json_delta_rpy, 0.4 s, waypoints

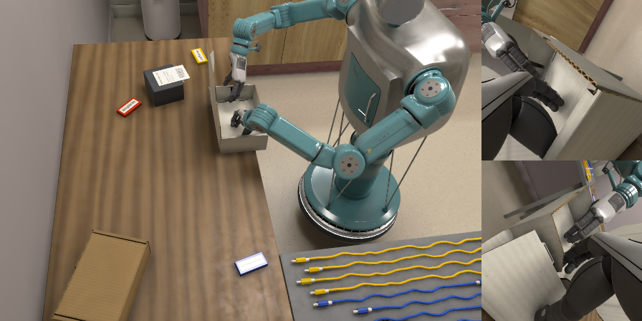R 560 -199 823, 43 -6 -90, 14 99 0, 68, tips 15 2 125, 21 85 126, 4 85 125. L 586 -21 797, 34 -10 -93, 23 97 -2, 69, tips 14 -4 125, 19 -88 125, 4 -88 125. Base. Camera 976 913 1940, -25 -57 -79, -94 33 6

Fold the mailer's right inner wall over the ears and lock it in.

{"right": {"position": {"x": 19.1, "y": 32.8, "z": 22.0}, "rotation": {"roll": 23.3, "pitch": -4.2, "yaw": 8.7}, "grip": 0.60, "thumb": {"thumb_x": 0.1, "thumb_y": 7.5, "thumb_z": 0.7}, "index": {"index_x": 0.0, "index_y": -5.1, "index_z": 0.0}, "middle": {"middle_x": 0.0, "middle_y": -3.0, "middle_z": 0.0}}, "left": {"position": {"x": 2.1, "y": 3.2, "z": -19.0}, "rotation": {"roll": 1.1, "pitch": 0.7, "yaw": -0.1}, "grip": 0.70, "thumb": {"thumb_x": 1.4, "thumb_y": -2.1, "thumb_z": -0.3}, "index": {"index_x": 2.1, "index_y": 0.7, "index_z": 0.7}, "middle": {"middle_x": 0.0, "middle_y": 0.2, "middle_z": 0.0}}, "base": {"forward": -0.1, "left": 0.0, "turn_left": 0.0}}
